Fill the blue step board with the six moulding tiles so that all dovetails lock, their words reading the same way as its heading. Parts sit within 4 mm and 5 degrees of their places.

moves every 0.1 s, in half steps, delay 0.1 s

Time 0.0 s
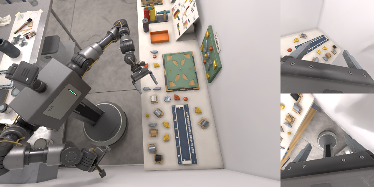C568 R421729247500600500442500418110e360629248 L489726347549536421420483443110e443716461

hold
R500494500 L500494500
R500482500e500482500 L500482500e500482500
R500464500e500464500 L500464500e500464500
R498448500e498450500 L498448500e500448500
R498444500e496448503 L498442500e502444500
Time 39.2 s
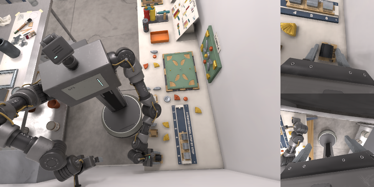C568 R413709240500600500408500462110e362609274 L500804246569572495492500400056e490750320

hold
hold
L500500500500502500474
hold
hold
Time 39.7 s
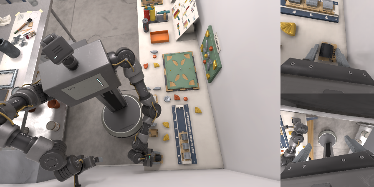C568 R413709240500600500408500462110e362609274 L500804246569572494491500400056e490750320

hold
hold
hold
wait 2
L500470500
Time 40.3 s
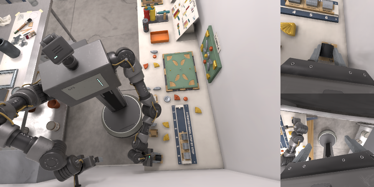C568 R413709240500600500408500462110e362609274 L500804246569572494491500400040e490750320

L502442502
L512428512498508500500
L526438524500520498500
L547460543500538498500e591502575
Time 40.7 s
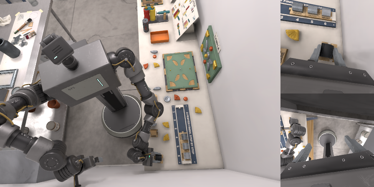C568 R413709240500600500408500462110e362609274 L501794247569572491488499401040e494749321

L564478557500550500500e606504605
L576494571500560500500
L579498574500564500500
L574500573500564500500
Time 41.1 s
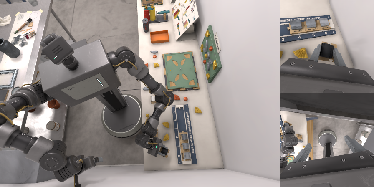C568 R413709240500600500408500462110e362609274 L512790258562572469456500410040e512750340

L566500568500560500500
L565498565500558498500e507524659
L565498567497558496500e514500640
L572498571498560498500e545460627
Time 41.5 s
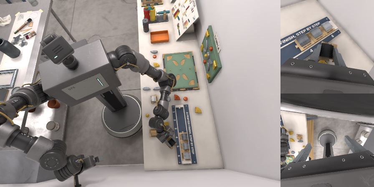C568 R413709240500600500408500462110e362609274 L525790271545572447424500435040e519755372

L573502579500562500500e564426619
L571504580502562502500
L564506573502558502500
L555510562500550502500
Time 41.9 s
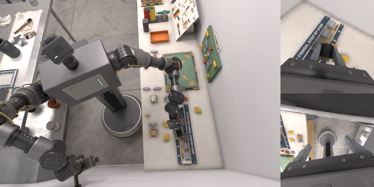C568 R414709240500600500408500462110e362609274 L538791286521571433404501471040e529743395

L542518546498538500500
L529522532498526500500
L517518518500516500500
L510516511500508500500
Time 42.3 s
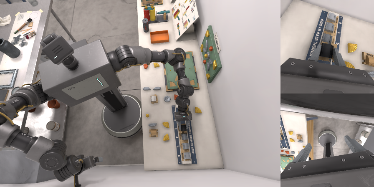C568 R413709240500600500408500462110e362609274 L545794295504571430400500494040e536731404

L503522504
L500526502
L498518500
hold
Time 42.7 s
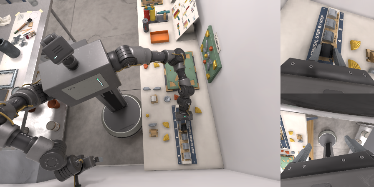C568 R413709240500600500408500462110e362609274 L546798296502571430400500497040e535732404

hold
hold
L500502500502502500500
L500504500
L500508500
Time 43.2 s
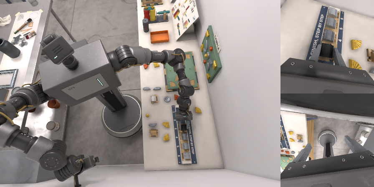C568 R413709240500600500408500462110e362609274 L546799296502572430400500497040e535732404

L498512500
L500516500
L500518500
L500512500
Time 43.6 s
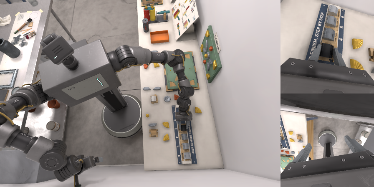C568 R413709240500600500408500462110e362609274 L546801296502572430400500497040e534733403

hold
hold
L500502500500500500516
hold
hold
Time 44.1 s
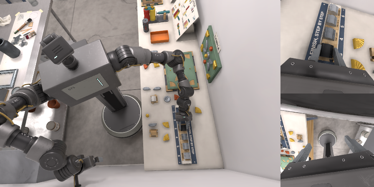C568 R413709240500600500408500462110e362609274 L546802296502572430400500497043e534734403

hold
L500488500
L500464500
L493446507502506500500
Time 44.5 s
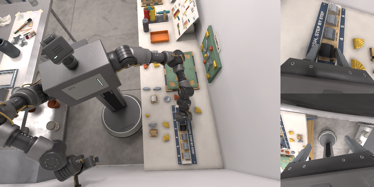C568 R413709240500600500408500462110e362609274 L546802296502572430400500497056e534734403

L481442519506514499500
L462454539508526499508
L444470558512540498500e524440523
L430488572516552497500
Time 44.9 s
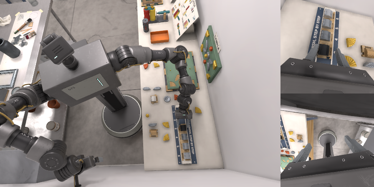C568 R413709240500600500408500462110e362609274 L543792299497574432400501505056e538725406

L424496581518560497500
L419502588517562495500
L417502590517564493500
L418504592517564491500
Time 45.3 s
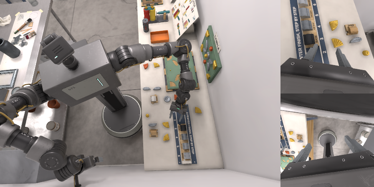C568 R413709240500600500408500462110e362609274 L529791313476580445409501541064e542713409

L420502592515564490500
L422502594514564488500
L424502593514564486500
L424502593512566484500
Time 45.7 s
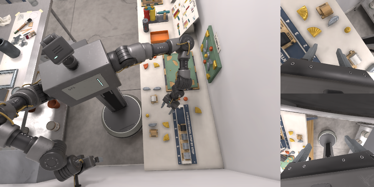C568 R413709240500600500408500462110e362609274 L513791331464587467433501574064e545705410

L425502591510564484500
L431510586508560485500
L437522577506556485500
L449530563504546487500
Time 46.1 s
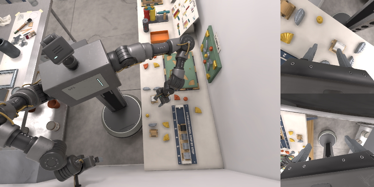C568 R413709240500600500408500462110e362609274 L499792348464593488468500595064e545706409

L463528544501532492500
L478522528501520496500
hold
L496504503
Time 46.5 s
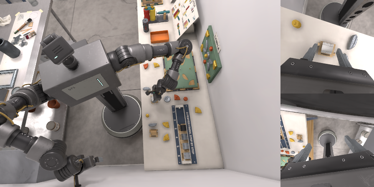C568 R413709240500600500408500462110e362609274 L491797357469595497492500600064e543713409

hold
hold
L502516500
L502532500500500498492
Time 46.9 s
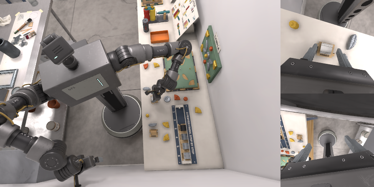C568 R413709240500600500408500462110e362609274 L491798357469595498493500600064e542714409

L502538500
L500528500
L500518500
L500510500
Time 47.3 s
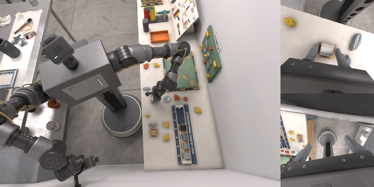C568 R413709240500600500408500462110e362609274 L491803357470595498493500600056e541718409

hold
hold
hold
L500500500500500500474
hold
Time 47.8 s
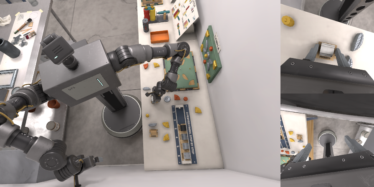C568 R413709240500600500408500462110e362609274 L491805357470595498493500600056e540719409

hold
hold
L498500500
hold
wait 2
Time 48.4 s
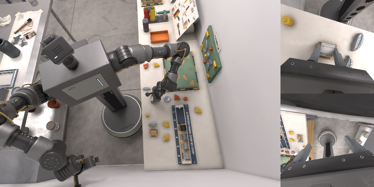C568 R413709240500600500408500462110e362609274 L491805357470595498493500600041e540719409

L500472500
L502444498500498500500
L507440493500488500500
L514456486500474500500
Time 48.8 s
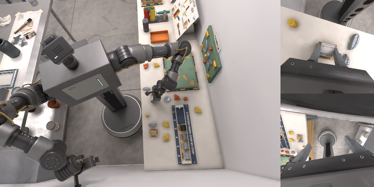C568 R413709240500600500408500462110e362609274 L491798357470595497492500600041e542716409

L524468474500456502500
L535472466500442502500
L544482459500428500500
L547492454498422500500
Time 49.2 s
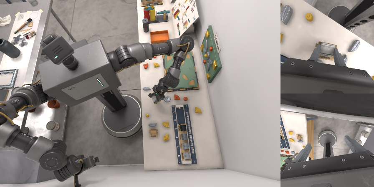C568 R413709240500600500408500462110e362609274 L497792352471595489462499592041e545707410

L549498452498420500500
L551500453500418498500
L552500455500418498500
L552500455500418498500
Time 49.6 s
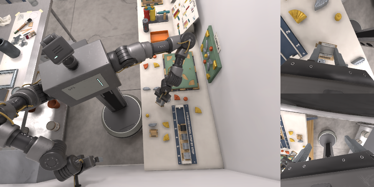C568 R413709240500600500408500462110e362609274 L506792343482595476420500560041e546701411

L552500455498418500500
L552500457500418500500
L552498457500418500500
L552498459500418500500
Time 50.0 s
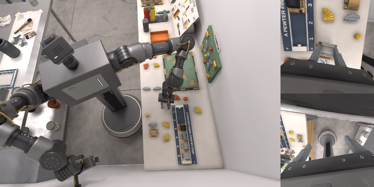C568 R413709240500600500408500462110e362609274 L516792335497595469400500510041e545704410

L552500459500418498500
L553500461500418498500
L551500462500420498500e497548434
L551500464502420500500e505528420
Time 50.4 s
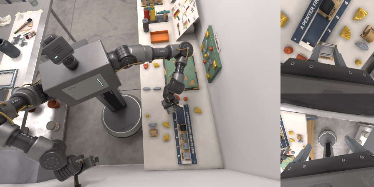C568 R413709240500600500408500462110e362609274 L527792328513595472410500457041e544715403

L549500464502422500500e510510411
L549498464502422500500e513496407
L545500466500424500500e517470404
L545500466500422500500e519454402
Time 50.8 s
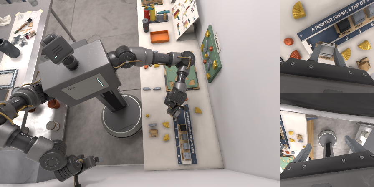C568 R413709240500600500408500462110e362609274 L536792321525595482443500418041e546718388

L544504471500426498500e514454409
L540510473500432498500e503472418
L531516479502446500500e498486438
L524516484500458500500e496490452
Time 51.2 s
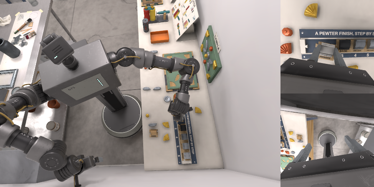C568 R413709240500600500408500462110e362609274 L544793315531595495486500401041e549710371

L515512490500474500500e497492468
L507508495500486500500e499492482
L502512498500494500500e500492488
L500522500e500494490
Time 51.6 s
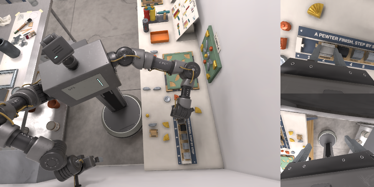C568 R413709240500600500408500462110e362609274 L547796314531595501503500400041e548709364

L498524500e499500492
Le500500498
hold
hold
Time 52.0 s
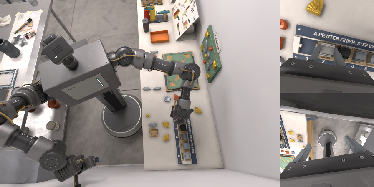C568 R413709240500600500408500462110e362609274 L547799313531595501503500400041e548708362

hold
L500500500
L498504500e502494498
L498508498e504492497
L498512498498500502500e501494496
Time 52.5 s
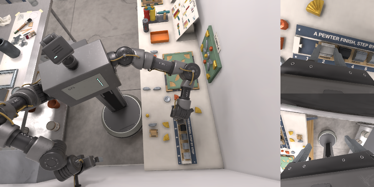C568 R413709240500600500408500462110e362609274 L547800314531595501503500400041e548708362

L500516500e500500498
L500518502500500500500
hold
hold
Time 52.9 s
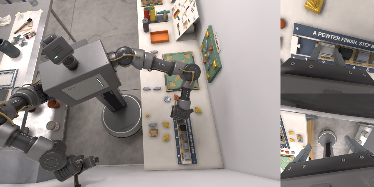C568 R413709240500600500408500462110e362609274 L547802313530595501503500400041e548707361

hold
hold
L500502500
L500500500500500500515
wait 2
